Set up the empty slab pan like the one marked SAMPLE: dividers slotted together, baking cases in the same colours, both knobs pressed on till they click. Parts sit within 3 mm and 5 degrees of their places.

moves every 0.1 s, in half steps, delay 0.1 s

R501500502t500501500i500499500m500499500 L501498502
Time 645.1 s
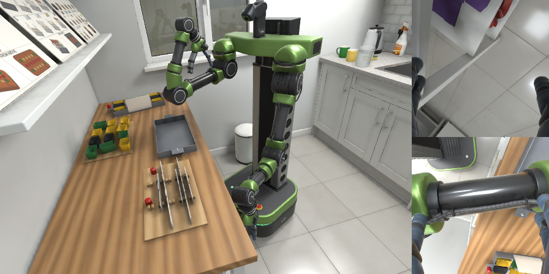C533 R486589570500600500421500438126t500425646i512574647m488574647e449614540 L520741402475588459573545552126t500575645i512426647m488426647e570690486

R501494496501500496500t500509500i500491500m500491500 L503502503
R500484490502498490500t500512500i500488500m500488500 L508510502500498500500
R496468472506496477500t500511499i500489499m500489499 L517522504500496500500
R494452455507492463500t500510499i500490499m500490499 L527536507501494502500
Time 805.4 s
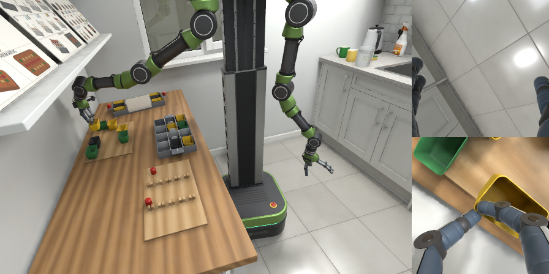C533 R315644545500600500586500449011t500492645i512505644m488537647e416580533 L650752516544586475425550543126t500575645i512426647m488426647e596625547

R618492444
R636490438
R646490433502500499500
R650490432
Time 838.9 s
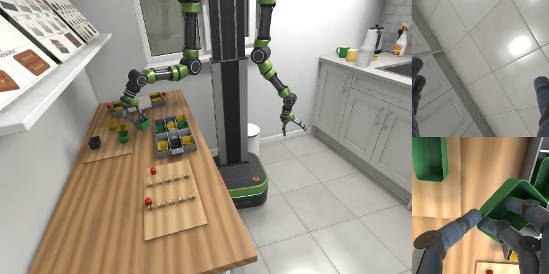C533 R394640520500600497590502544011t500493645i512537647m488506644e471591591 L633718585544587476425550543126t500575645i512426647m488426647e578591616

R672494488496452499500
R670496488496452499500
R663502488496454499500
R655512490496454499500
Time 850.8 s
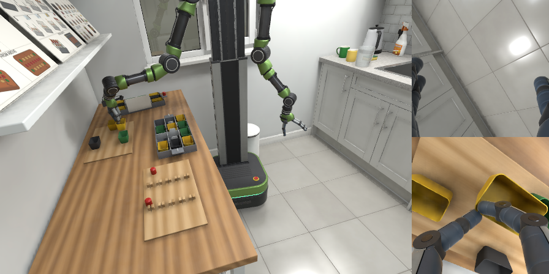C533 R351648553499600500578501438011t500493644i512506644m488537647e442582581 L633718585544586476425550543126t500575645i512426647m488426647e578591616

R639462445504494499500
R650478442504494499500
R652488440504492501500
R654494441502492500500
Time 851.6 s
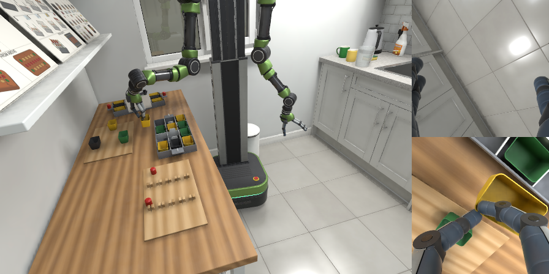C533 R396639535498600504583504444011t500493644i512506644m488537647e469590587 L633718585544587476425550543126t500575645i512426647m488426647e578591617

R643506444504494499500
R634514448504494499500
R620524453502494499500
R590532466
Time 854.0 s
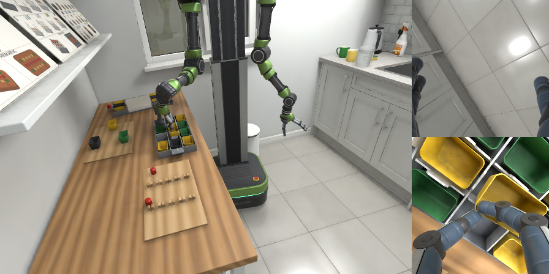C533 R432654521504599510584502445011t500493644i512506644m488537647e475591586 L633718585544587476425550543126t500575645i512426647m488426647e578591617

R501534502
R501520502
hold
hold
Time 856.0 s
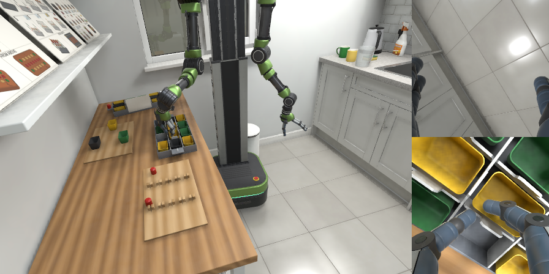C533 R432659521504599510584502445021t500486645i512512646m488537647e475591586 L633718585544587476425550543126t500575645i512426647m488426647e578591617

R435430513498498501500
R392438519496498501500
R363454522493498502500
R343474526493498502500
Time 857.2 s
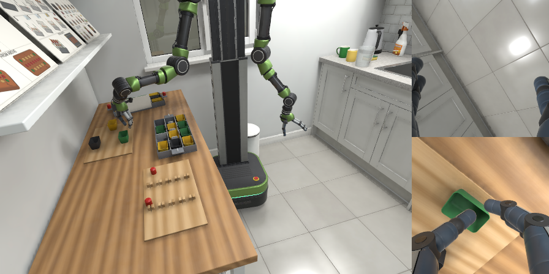C533 R371646530502600502585499448021t500486645i512513647m488537647e451584575 L633718585544587475425550543126t500575645i512426647m488426647e578591617

R438534512497498503500
R469528507
hold
hold
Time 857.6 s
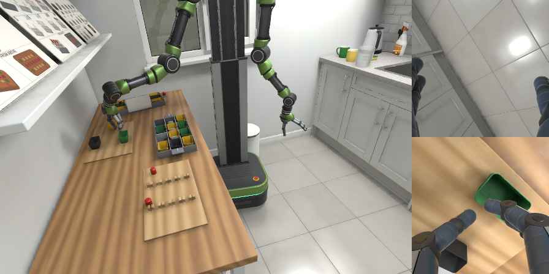C533 R357652532501600500586500449021t500486645i512513647m488537647e441579572 L633718585544586476425550543126t500575645i512426647m488426647e578591616

hold
hold
R502514500
R502530500
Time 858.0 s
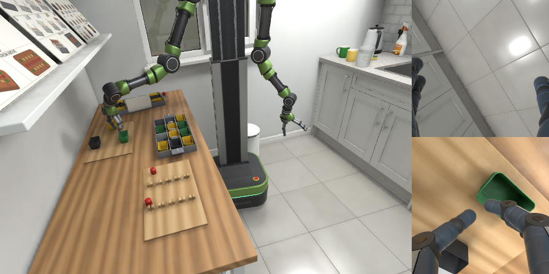C533 R357653532500600500586500449021t500486645i512513647m488537647e441579572 L633718585544586476425550543126t500575645i512426647m488426647e578591617

R504542501
R503542503
R503528503
hold
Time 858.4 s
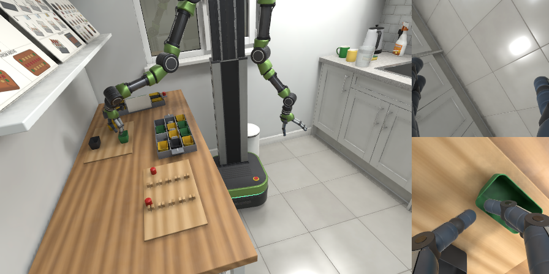C533 R357659532500600500586500449021t500486645i512513647m488537647e440578571 L633718585544586476425550543126t500575645i512426647m488426647e578591617

R501502502
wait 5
R504496501
hold
hold
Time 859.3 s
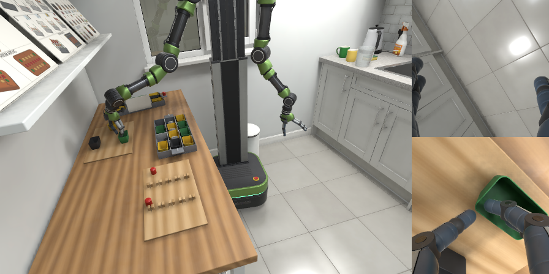C533 R357660532500600500586500449021t500486645i512513647m488537647e440578571 L633718585544586476425550543126t500575645i512426647m488426647e578591617

hold
Rt500502501i500496499
hold
Rt500502500i500496498
Rt500504499i500496498
Rt500504499i500496498
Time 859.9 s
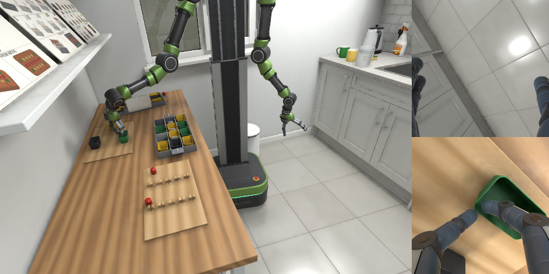C533 R357660532500600500586500449017t500488646i512509645m488537647e440578571 L633718585544586476425550543126t500575645i512426647m488426647e578591617

Ri500496498
Ri500496498
Rt500502500i500496498
Rt500503499
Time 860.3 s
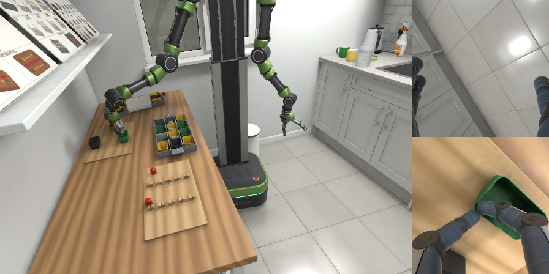C533 R357660532500600500586500449013t500491645i512505643m488537647e440578571 L633718585544586476425550543126t500575645i512426647m488426647e578591617

hold
Rt500504498
hold
hold
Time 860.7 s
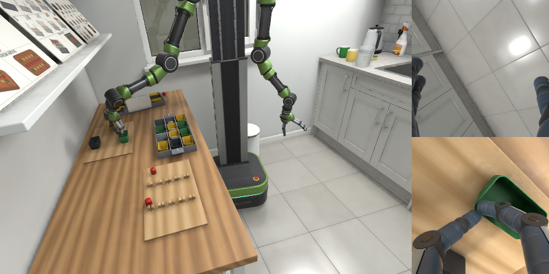C533 R357660532500600500586500449011t500493645i512505643m488537647e440578571 L633718585544586476425550543126t500575645i512426647m488426647e578591617

R508482502
R519466498
R550450489
R580444482502500500500
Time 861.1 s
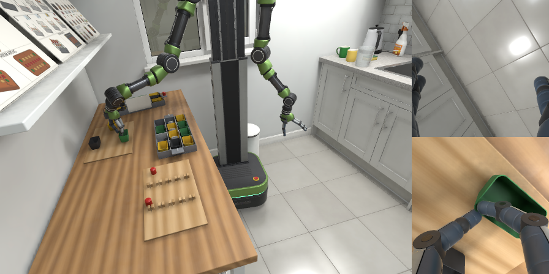C533 R359657532500600500586500449011t500493644i512505643m488537647e441579571 L633718585544586476425550543126t500575645i512426647m488426647e578591617

R613442474504500501500
R633444469
R646450466506500501500
R649456462
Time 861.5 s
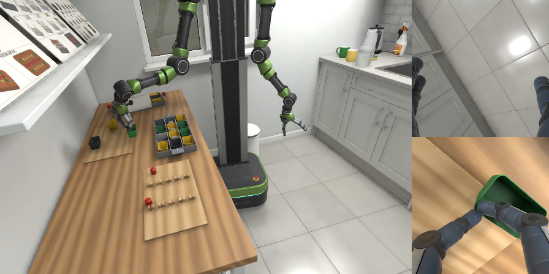C533 R376648527499600502586502449011t500493644i512505643m488537647e453585576 L633718585544587476425550543126t500575645i512426647m488426647e578591616

R649464464506500499500
R646470466
R638482468504500499500
R625494469
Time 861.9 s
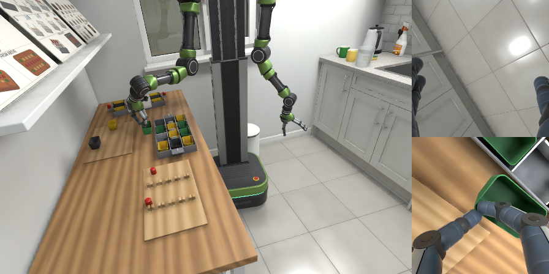C533 R403642520498600505586504449011t500493644i512505643m488537647e468589581 L633718585544587476425550543126t500575645i512426647m488426647e578591617

R596510478504498499500
R565522485
R532522493
hold
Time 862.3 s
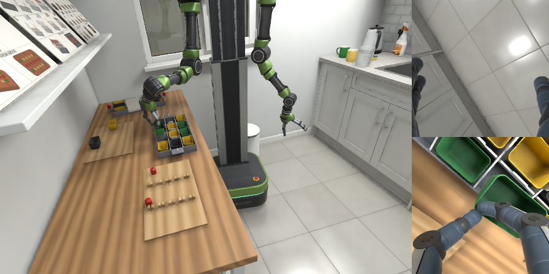C533 R416645517498600507586505450011t500493644i512505643m488537647e471590582 L633718585544587476425550543126t500575645i512426647m488426647e578591617

hold
hold
R501498502
hold
R501508502
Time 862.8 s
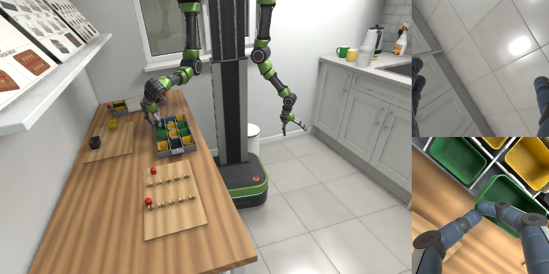C533 R417645517498600506586505450011t500493644i512505643m488537647e471590582 L633718585544587476425550543126t500575645i512426647m488426647e578591617

R502526500502502499500
R500548500503502497500
R500566500
R500568502
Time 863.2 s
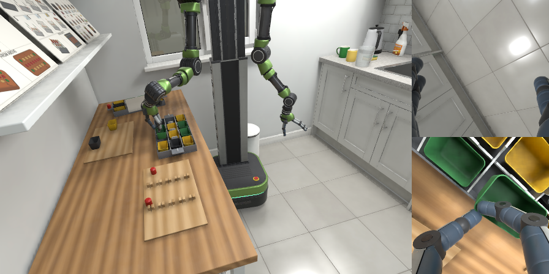C533 R417650516499600508586504449011t500493644i512505643m488537647e471589581 L633718585544587476425550543126t500575645i512426647m488426647e578591617

R501556502
R501536502
R501518502
hold
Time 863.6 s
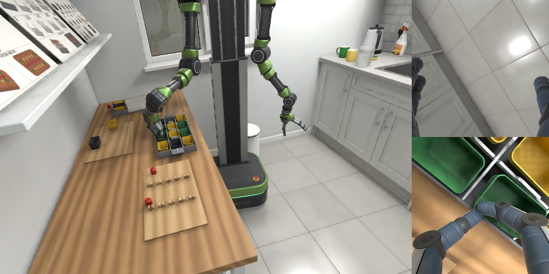C533 R417659516500600508586504449011t500493644i512505643m488537647e470589579 L633718585544587476425550543126t500575645i512426647m488426647e578591617

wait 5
R500498502
R500500502
hold
hold
hold
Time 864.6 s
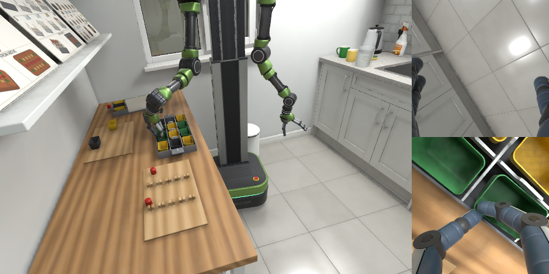C533 R417660516500600508586504449011t500493644i512505643m488537647e470589579 L633718585544587476425550543126t500575645i512426647m488426647e578591617

Rt500498500i500502500
hold
hold
Rt500498499i500502500
Rt500498500i500503501
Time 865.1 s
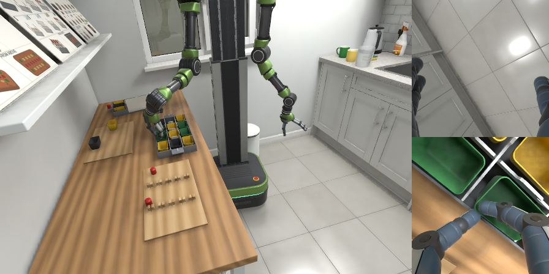C533 R417660516500600508586504449014t500491644i512507643m488537647e470589579 L633718585544587476425550543126t500575645i512426647m488426647e578591617

Rt500496501i500504501
Rt500496501i500503501
Rt500497501
hold
Ri500500501
hold
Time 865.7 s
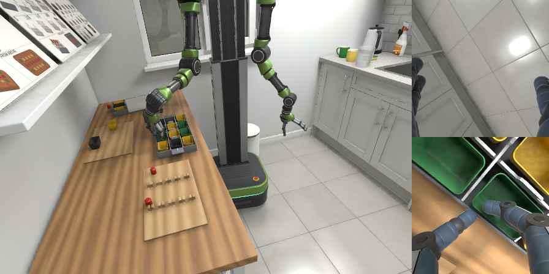C533 R417660516500600508586504449021t500486645i512511645m488537647e470589579 L633718585544587476425550543126t500575645i512426647m488426647e578591617

hold
R501478502i500501501
R501460502
R500444502
R501442502i500501501
R501458502
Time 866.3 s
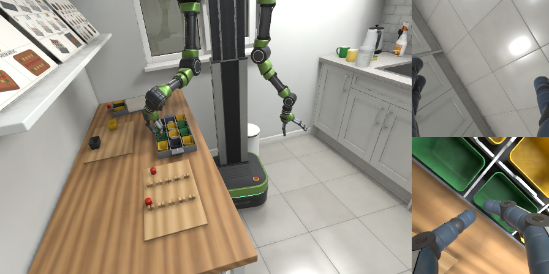C533 R417655516500600508586504449021t500486645i512512646m488537647e470589580 L633718585544587476425550543126t500575645i512426647m488426647e578591617

R501476502
hold
hold
hold
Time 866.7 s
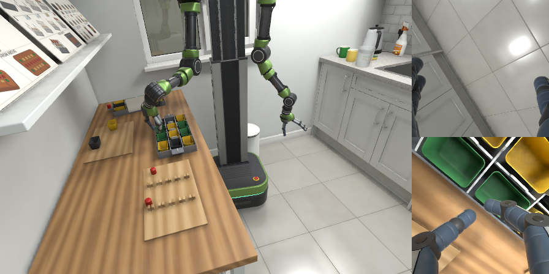C533 R417650516500600508586504449021t500486645i512513647m488537647e470589580 L633718585544587476425550543126t500575645i512426647m488426647e578591617

hold
L501502502
Re500508500 L501508502e500508500
R500498502e500516500 L500516502e500516500
Re500524500 L500524502e500524500
R500496502e500530500 L500530502e500530502
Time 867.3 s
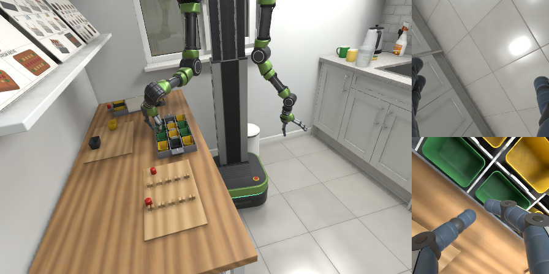C533 R417650516500600508586504449021t500486645i512513647m488537647e470590580 L633719585544586476425550543126t500575645i512426647m488426647e579592616

Re500536500 L500536502e500536500
Re500542500 L502540500e500542502
Re500548500 L502546500e498548501
Re499552498 L502550500e498552501
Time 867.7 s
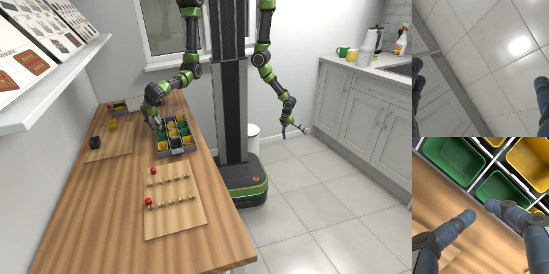C533 R416650516500600508586504449021t500486645i512513647m488537647e470596580 L633725585544587476425550543126t500575645i512426647m488426647e579597616

Re499554496 L500552502e498554501
Re497552495 L500554502e500554500
Re498552493 L500556502e502554499
Re496552493 L500556502e502554499
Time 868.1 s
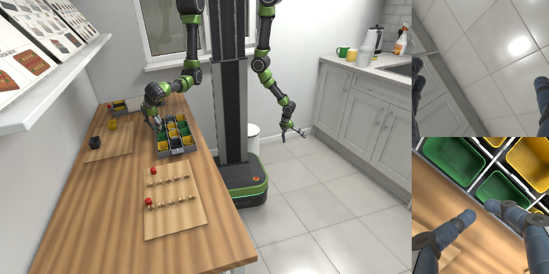C533 R417650516500600508586504449021t500486645i512513647m488537647e470604580 L633733585544587476425550543126t500575645i512426647m488426647e578606616

Re496552491 L500554502e500554500
Re494552490 L501552502e498554501
Re495548488 L502548500e498552501
Re495544488 L502544500e498546501
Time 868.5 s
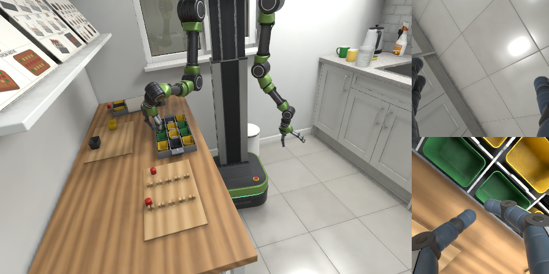C533 R416650516500600508586504449021t500486645i512513647m488537647e470613579 L633742585544586476425550543126t500575645i512426647m488426647e579615616

Re496536491 L500538500e500540502
R501500502e496530491 L500532502e500532500
Re498524493 L500526502e500526500
R501502502 L500518502e500518500
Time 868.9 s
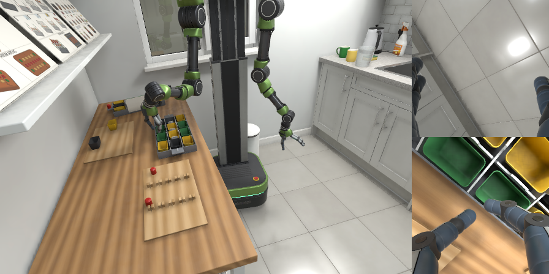C533 R416650516500600508586504449021t500486645i512513647m488537647e469620577 L633749585544587476425550543126t500575645i512426647m488426647e578622616

Le500512500
hold
hold
hold
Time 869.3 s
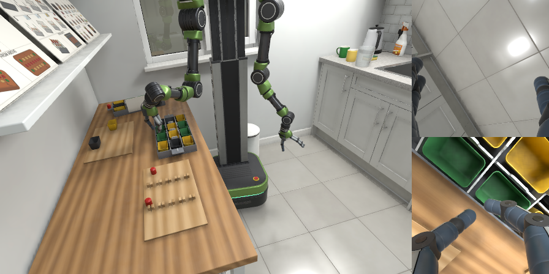C533 R417650516500600508586504449021t500486645i512513647m488537647e469622577 L633751585544587476425550543126t500575645i512426647m488426647e578624617

B502500500
L502502500 B509501500
B522503500
B535505500
B546506500
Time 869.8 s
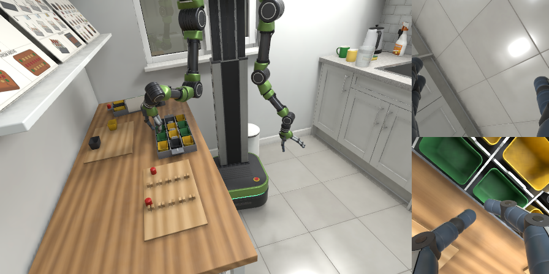C533 R417649512500600507586504449021t500486645i512513647m488537647e470622569 L634751580544586475425551542126t500575645i512426647m488426647e580624609

B553507500
B556507499
B553507499
B545506500
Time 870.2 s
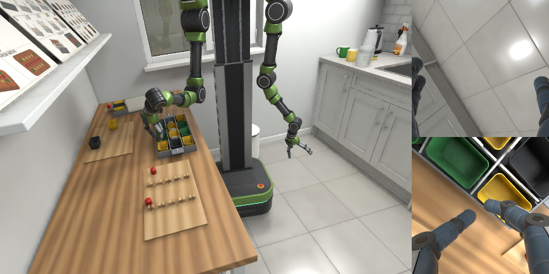C533 R422650492500600508586504449021t500486645i512513647m488537647e474622553 L639752561544587476425550543126t500575645i512426647m488426647e584624592

L499498506 B534504500
B522502500
hold
R499498506
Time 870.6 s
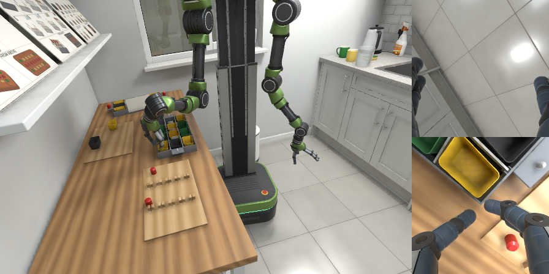C533 R425650477500600508586504449021t500486645i512513647m488537647e477622538 L642752546544587476425550543126t500575645i512426647m488426647e587624578

hold
hold
hold
hold
